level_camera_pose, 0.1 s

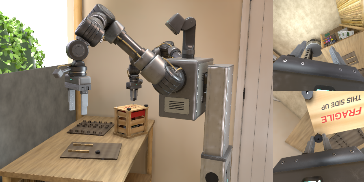R -12 389 2193, 0 100 0, -69 0 -72, 26. L -205 236 1097, 1 100 0, -62 1 78, 80. Base. Camera 618, 0 15 99, 100 -2 0
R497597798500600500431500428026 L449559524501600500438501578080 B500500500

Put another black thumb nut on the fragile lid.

R497601798500600500431500428000
